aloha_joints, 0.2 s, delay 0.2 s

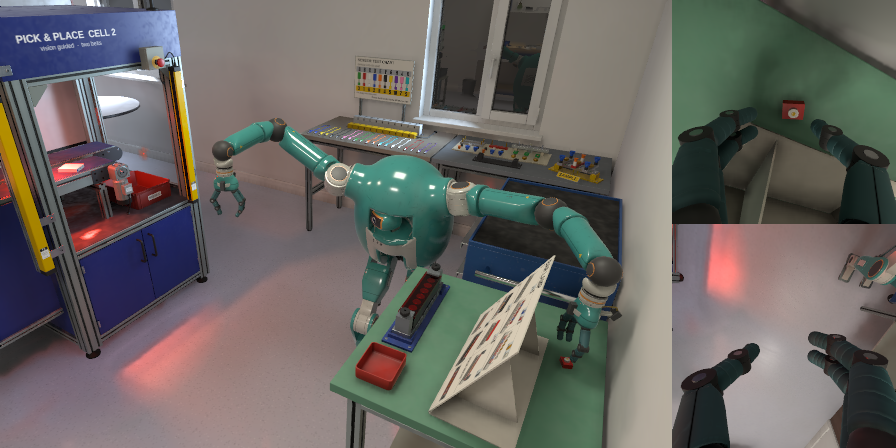R joints 80 130 -59 99 -62 86 69, 351 -566 127, 1 0 -100, -30 95 0, 53, tips 0 -36 146, 12 34 146, -12 34 146. L joints 114 91 -98 50 -64 88 -3, 524 606 55, 2 -9 -100, 96 26 -1, 59, tips 0 39 146, 12 -37 147, -12 -37 147. Torso joints 382. Base. Camera 1598 396 874, -82 -35 -46, -40 92 1
[1.991, 1.589, -1.705, 0.872, -1.121, 1.535, -0.049, 0.47, 0.000, 0.039, 0.146, 0.012, -0.037, 0.147, -0.012, -0.037, 0.147, 1.388, 2.264, -1.021, 1.729, -1.078, 1.501, 1.199, 0.42, 0.000, -0.036, 0.146, 0.012, 0.034, 0.146, -0.012, 0.034, 0.146, 0.382, 0.000, 0.000, 0.000]

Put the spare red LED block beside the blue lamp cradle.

[1.979, 1.574, -1.706, 0.853, -1.116, 1.523, -0.057, 0.45, 0.000, 0.037, 0.146, 0.012, -0.035, 0.147, -0.012, -0.035, 0.147, 1.389, 2.264, -1.021, 1.728, -1.077, 1.502, 1.198, 0.42, 0.000, -0.035, 0.145, 0.012, 0.035, 0.146, -0.012, 0.035, 0.146, 0.382, 0.000, 0.000, 0.000]
